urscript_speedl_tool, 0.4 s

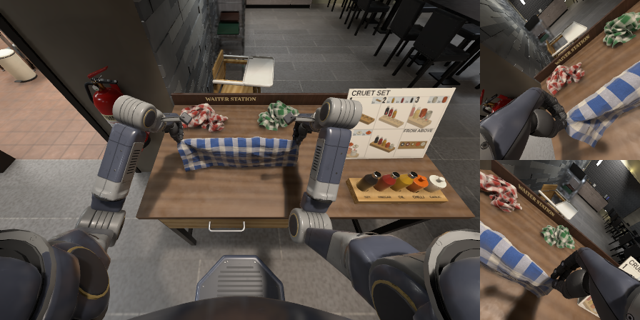R 212 468 427, 0 100 -1, 0 1 100, 0, tips 16 38 125, 26 48 125, 6 47 125, -10 43 56, -22 42 51. L -224 469 431, 0 100 0, -1 0 -100, 0, tips 15 -40 125, 22 -53 123, 6 -51 125, -10 -43 56, -22 -42 51. Base. Head 0 54. Camera 1451, 0 81 58, 100 0 0

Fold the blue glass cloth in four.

speedl(in_tool([0.000, -0.001, -0.002, 0.00, 0.00, 0.00]), a=5) # right
rq_move(255) # right
set_thumb([0.000, 0.000, 0.000]) # right
set_index([0.000, 0.000, 0.000]) # right
set_middle([0.000, 0.000, 0.000]) # right
set_ring([0.000, 0.000, 0.000]) # right
set_little([0.000, 0.000, 0.000]) # right
speedl(in_tool([0.000, 0.000, -0.003, 0.00, 0.00, 0.00]), a=5) # left
rq_move(255) # left
set_thumb([0.000, 0.000, 0.000]) # left
set_index([0.000, 0.000, 0.000]) # left
set_middle([0.000, 0.000, 0.000]) # left
set_ring([0.000, 0.000, 0.000]) # left
set_little([0.000, 0.000, 0.000]) # left
set_base([0.000, 0.000, 0.000])
set_head([0.00, 0.00])
